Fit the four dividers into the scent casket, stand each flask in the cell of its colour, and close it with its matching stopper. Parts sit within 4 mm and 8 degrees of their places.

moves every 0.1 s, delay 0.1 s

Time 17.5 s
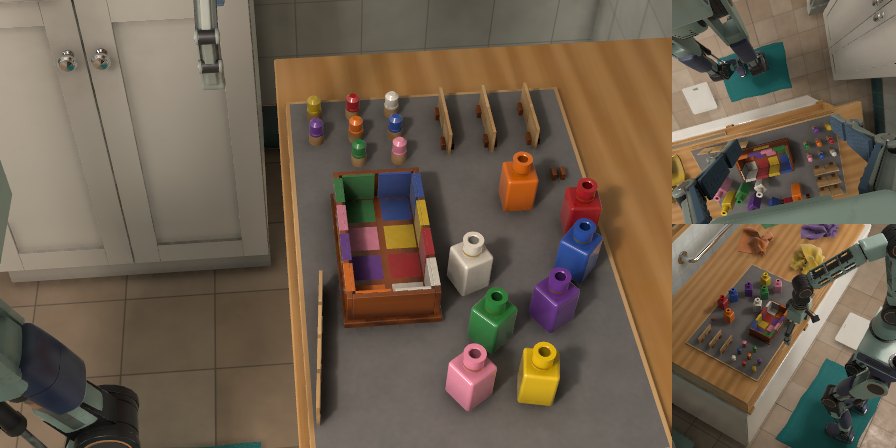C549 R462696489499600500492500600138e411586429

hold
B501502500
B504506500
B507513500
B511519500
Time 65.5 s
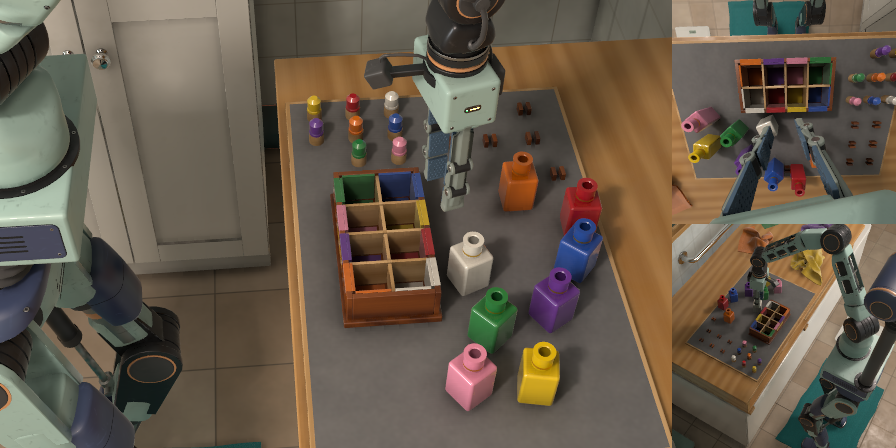C549 R529723461500600500468500595040e460602442

R519517480499492500500
R511517489500494499500
R505514495500496499500
R501508498
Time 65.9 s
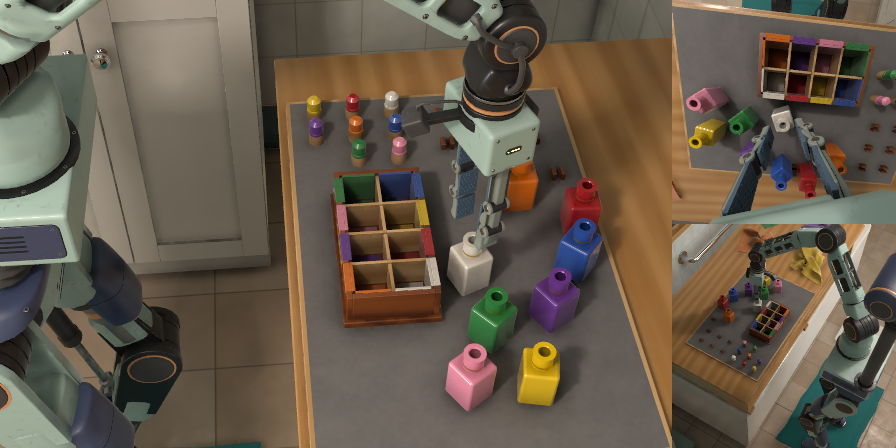C549 R538730452499600501456499590040e467610436

R500503500
hold
hold
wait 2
R500506501
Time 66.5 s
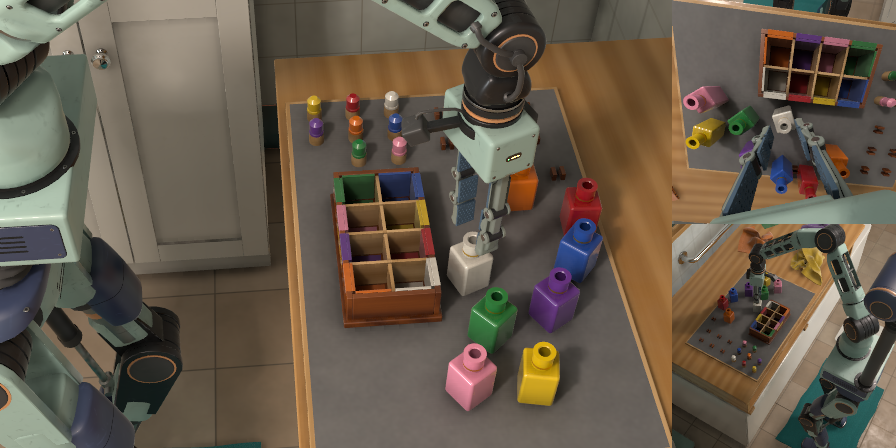C549 R538731452500600500455500589040e468611436

R500512501
R500515501
R500515500
R500511500
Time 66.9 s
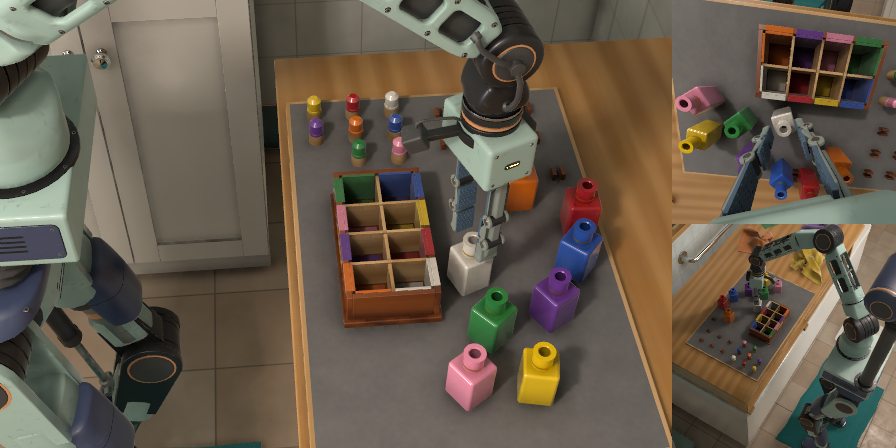C549 R538736452500600500455500590040e470612436

R500506500
R500503500
hold
hold
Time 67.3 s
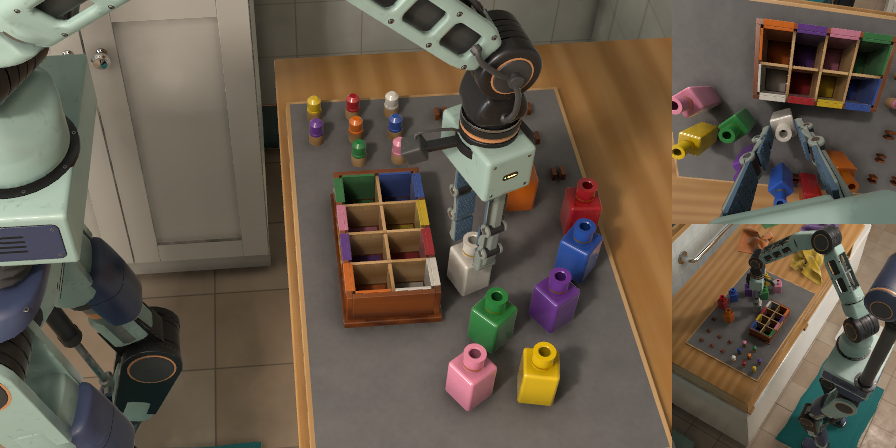C549 R538739452500600500455500589040e471614436

R500499500500500500476
hold
R500500500
hold
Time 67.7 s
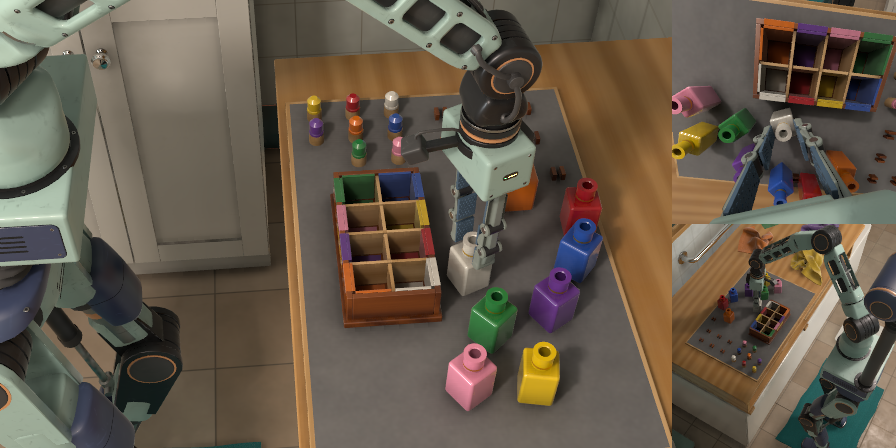C549 R538739452500600500455500589036e471614436

hold
hold
hold
R500500500500500500490
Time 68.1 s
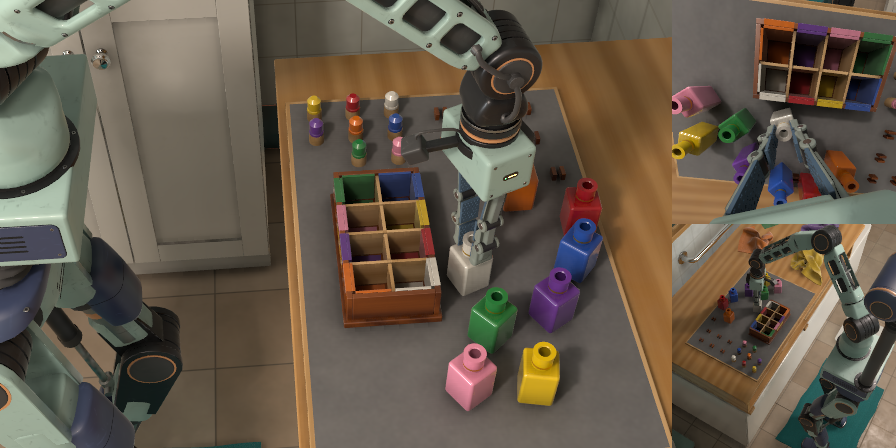C549 R538739452500600500455500589023e471614436

hold
hold
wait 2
R500490500
R499478500
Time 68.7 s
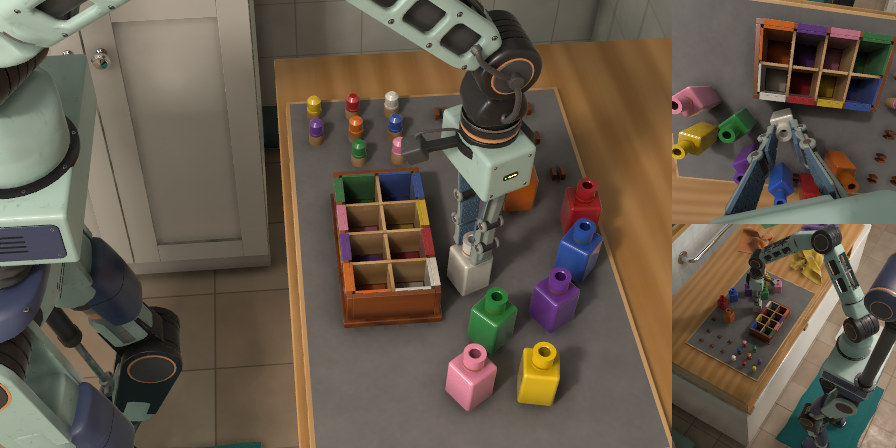C549 R538739452500600500455500589023e471614436

R498464499500504500500
R496454498500509500500
R492451497500511500500
R487454495500512500500e473478504
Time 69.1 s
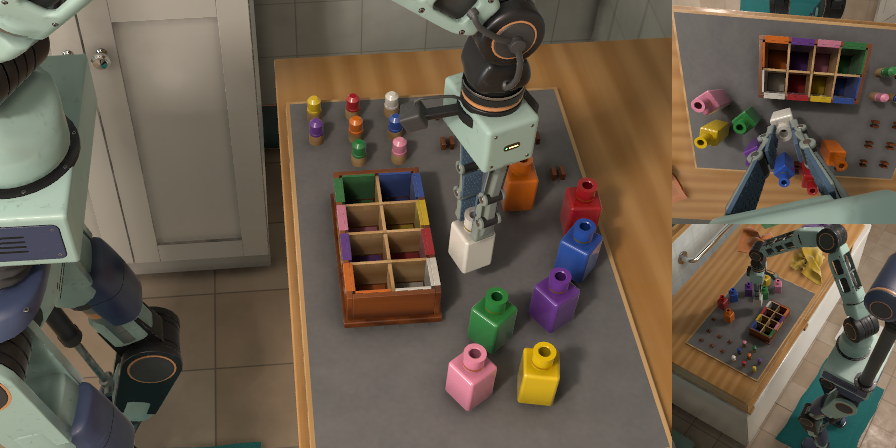C549 R538727452500600500459500591023e464607437

R481467492500511501500e474481502
R477481490500509501500e476483502
R473496489500509500500
R472509488500509500500
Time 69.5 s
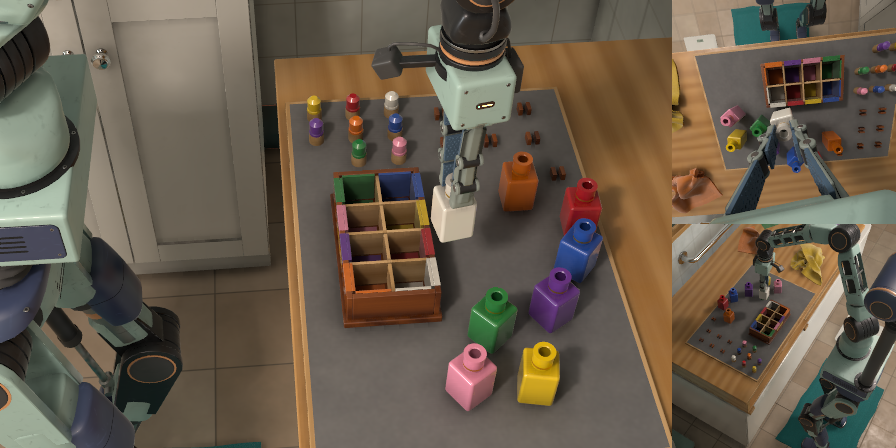C549 R529710448500600500477500597023e452598439

R479520490500509501500
R488525495500508501500
R495522498500505501500
R499513500500502500500
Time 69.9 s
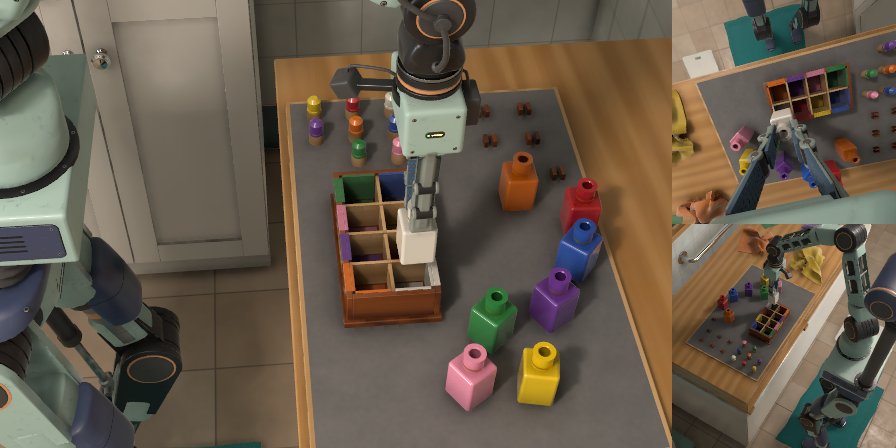C549 R520717444500600500490500600023e449595439

R500506499
hold
hold
hold
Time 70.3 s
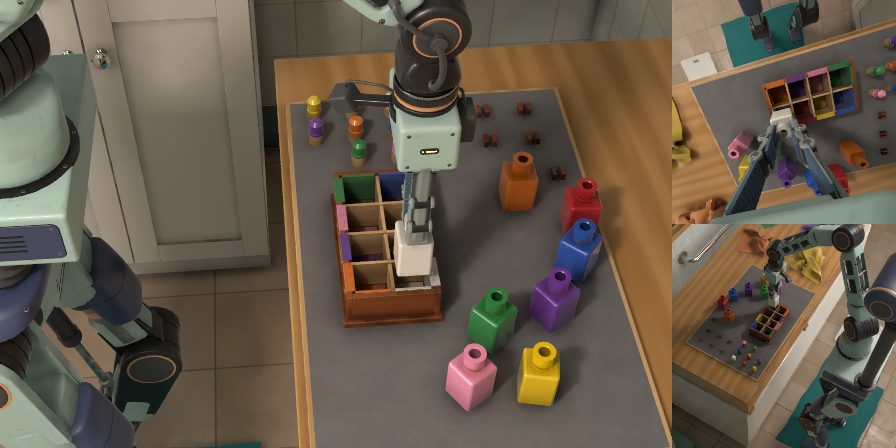C549 R520721444500600500492500600023e450597439

hold
R500506501
R501513501
R501514501
R501512501
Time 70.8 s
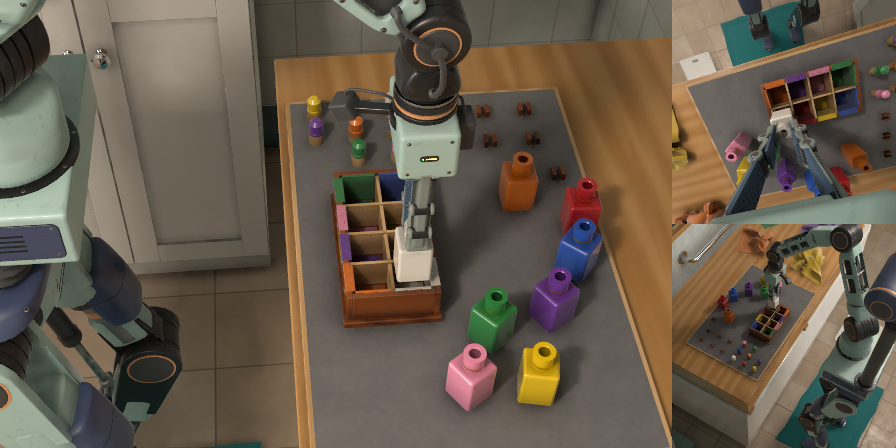C549 R520723444500600500492500600023e452598438

R500514500
R500518500
R500520500
R500520500
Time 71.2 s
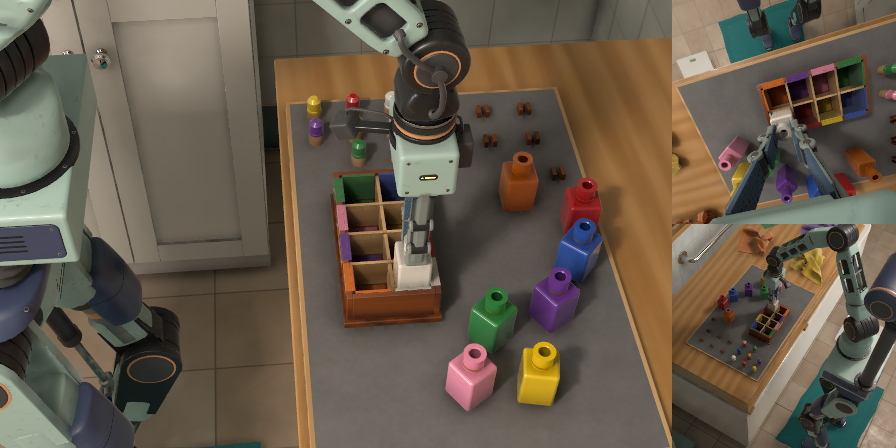C549 R520731445500600500492500600023e456600437

R500515500
R500509500
R500504500
hold
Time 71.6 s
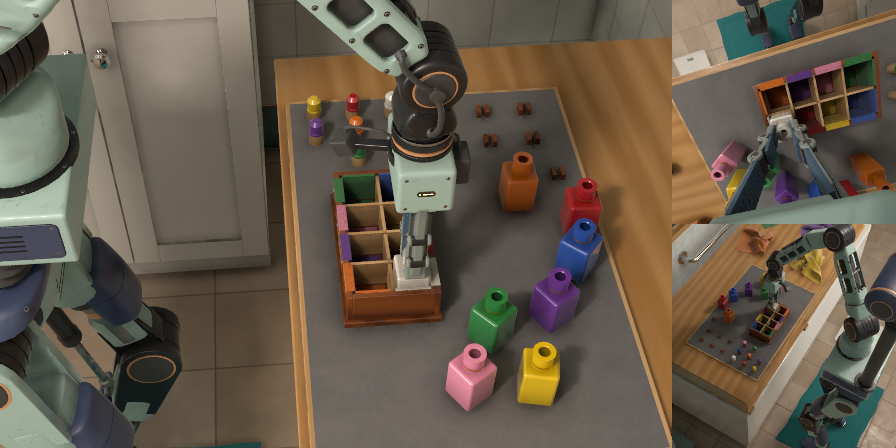C549 R520736445500600500492500600023e459603437

hold
R500504500500500500512
hold
hold
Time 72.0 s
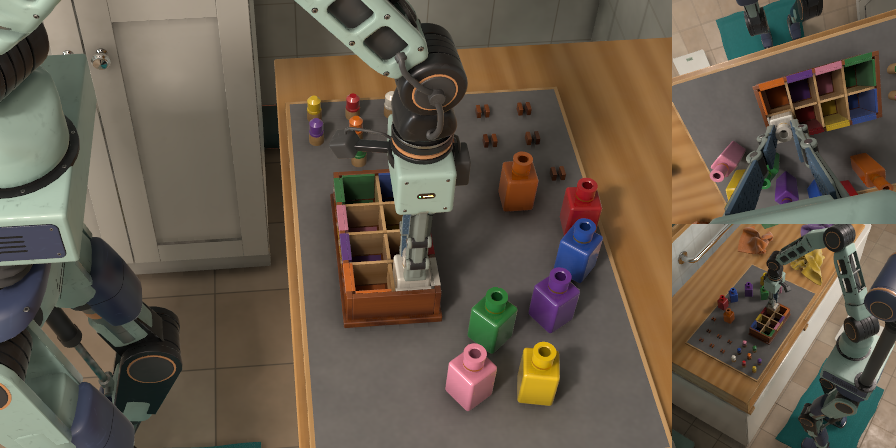C549 R520737444500600501492499600029e459603436

hold
R500497500
R501487500
R501478500500503500500
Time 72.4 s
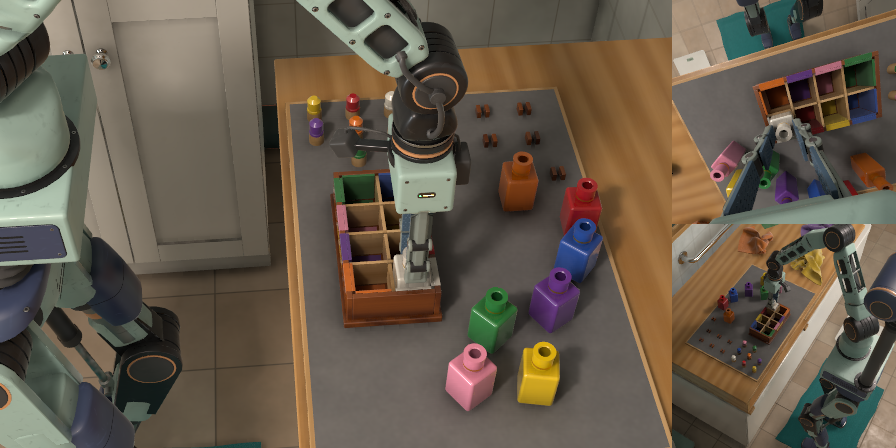C549 R520736444500600501492499600035e459603437

R501475499500509500500
R505475498500514500505
R508476495500517500500
R512483493500517500500e499500500
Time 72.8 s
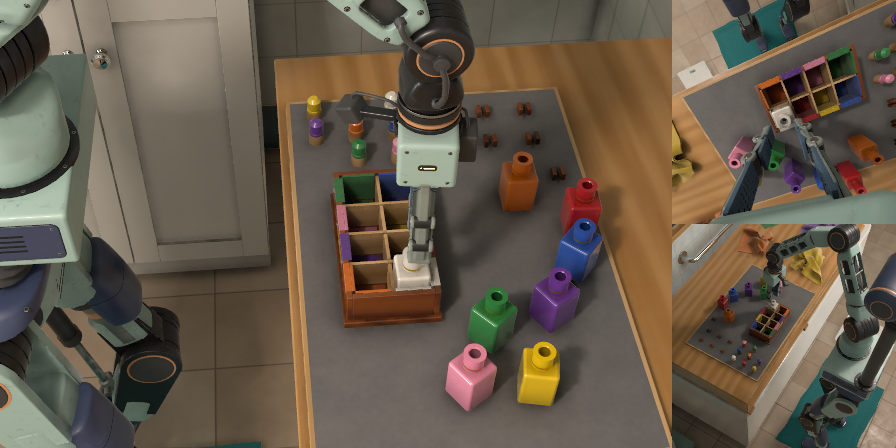C549 R522725444500600500508500600040e454599439

R517492490500517500500
R521500487500517500500
R521507488500517500500
R519511489500517500500
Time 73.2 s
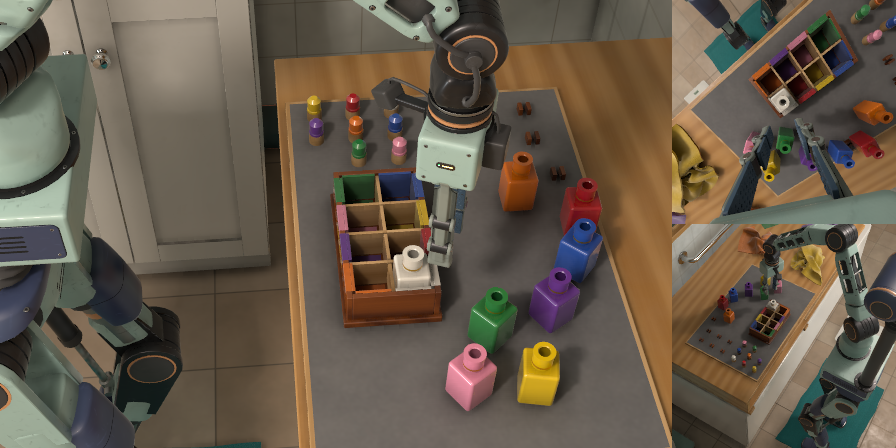C549 R529722439500600500534500594040e456600439

R519513489500517500500
R518513489500516500500
R518512489500516499500
R516510490499514499500
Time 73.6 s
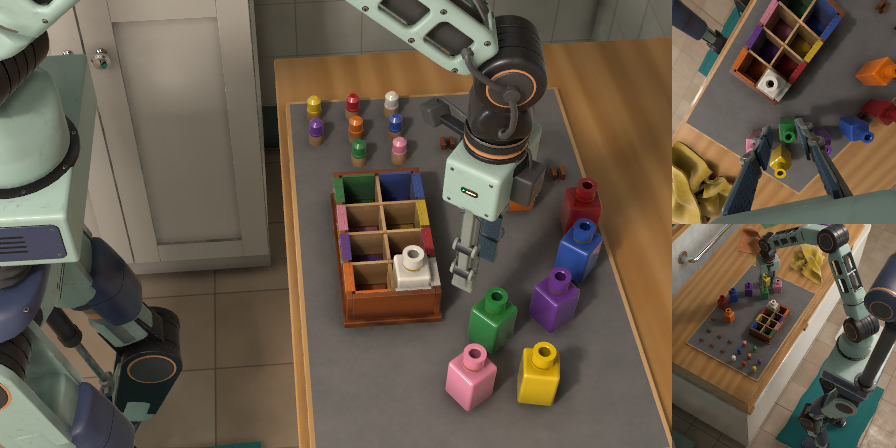C549 R536727435499600501554500584040e464607437

R513508493500511499500
R509506495500508499500
R506504496500506500500
R503502498
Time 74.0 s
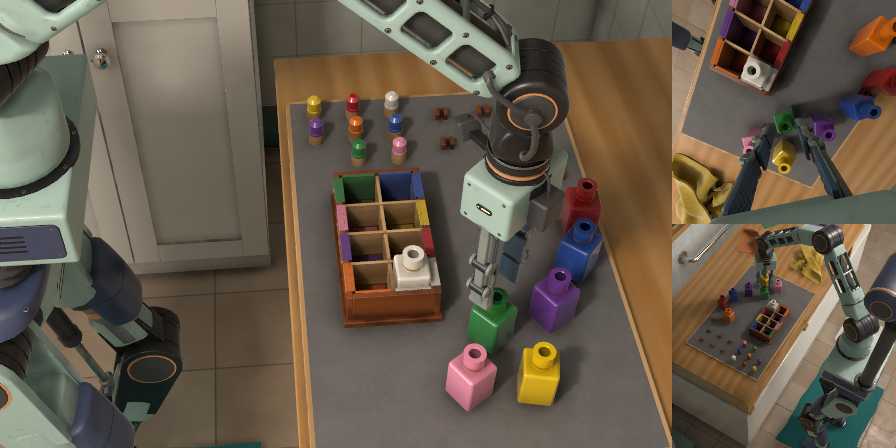C549 R542731431500600500569500572040e469612437

hold
hold
hold
hold
hold
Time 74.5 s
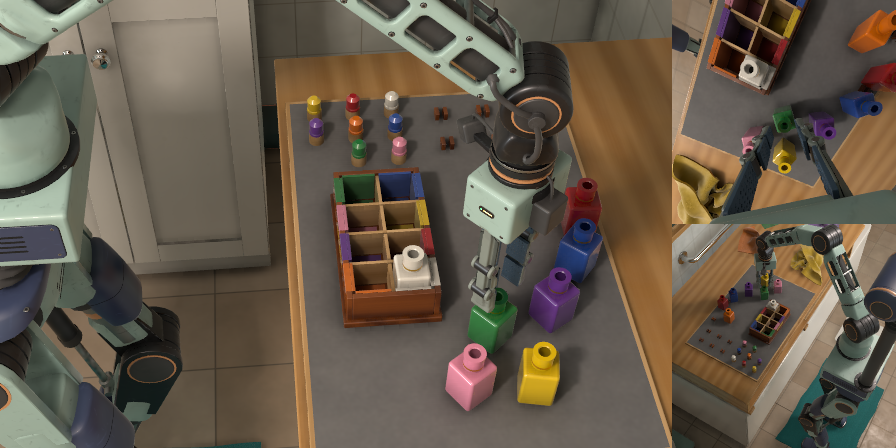C549 R543731431500600500570500572040e470613437

R501506501
R501512501500498500500
R500516501
R500514501500498500500
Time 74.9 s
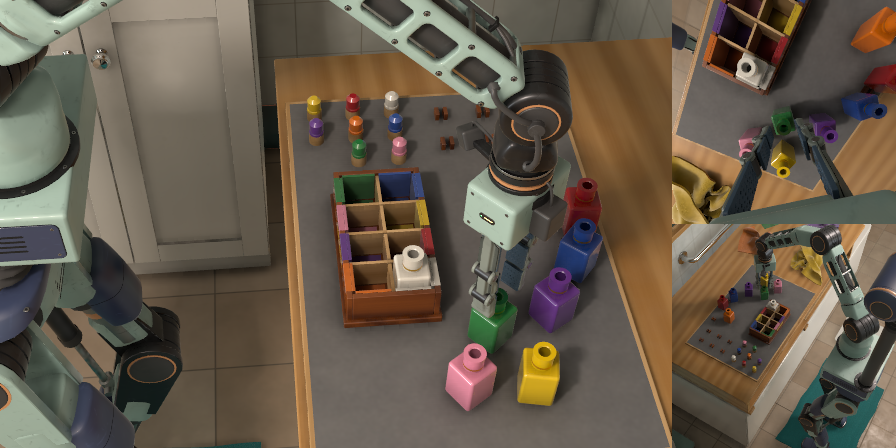C549 R543735431500600500569500573040e471614437

R500511500
R500506500500499499500
hold
R500500500
